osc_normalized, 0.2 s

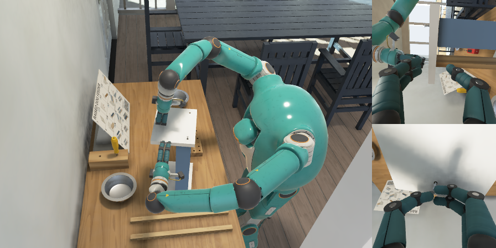R 522 -7 404, 15 -19 -97, 9 98 -18, 0, tips 0 -9 129, 12 8 131, -12 6 130. L 508 135 368, -22 -98 0, 0 0 -100, 49, tips 0 33 145, 12 -33 147, -12 -32 147. Base. Camera 566 958 1283, -11 -72 -68, -99 12 4

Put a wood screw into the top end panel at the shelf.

[0.002, -0.002, -0.010, 0.000, 0.000, 0.000, 1.00, 0.000, 0.000, 0.000, 0.000, 0.000, 0.000, 0.000, 0.000, 0.000, 0.000, 0.000, 0.000, 0.000, 0.000, 0.000, 0.23, 0.000, 0.000, 0.000, 0.000, 0.000, 0.000, 0.000, 0.000, 0.000, 0.000, 0.000, 0.000]
